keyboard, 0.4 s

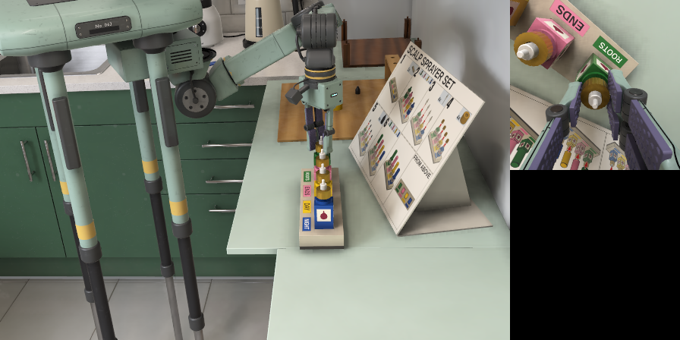R 107 571 1273, 0 100 0, -57 0 83, 25. Base. Camera 1585, -3 44 90, 100 7 0

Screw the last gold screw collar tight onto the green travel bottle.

> f1 e22 x25
